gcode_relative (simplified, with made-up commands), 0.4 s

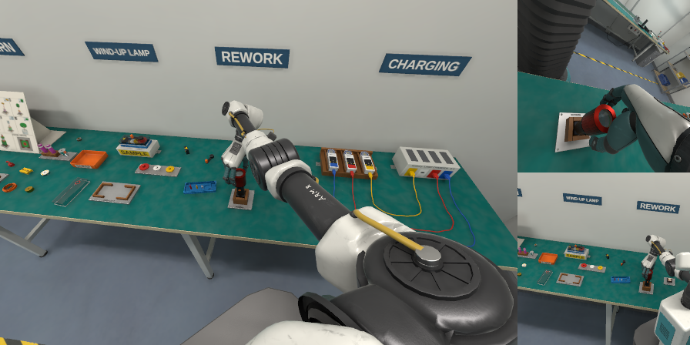R 544 -279 156, 0 0 -100, -36 93 0, 61, tips 15 8 124, 24 85 126, 6 85 125, -10 41 64, -22 40 56. Base. Head -34 47. Camera 59 -48 758, 56 -37 -74, -55 -83 0

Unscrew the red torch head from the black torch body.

G91 G1 X-0.7 Y-0.2 Z0.4 A-0.1 B0.0 C-17.9 S60.1
M100 (thumb) 0.1 0.9 -0.1
M100 (ring) 0.1 0.1 1.3
M100 (little) -0.2 -0.1 1.6
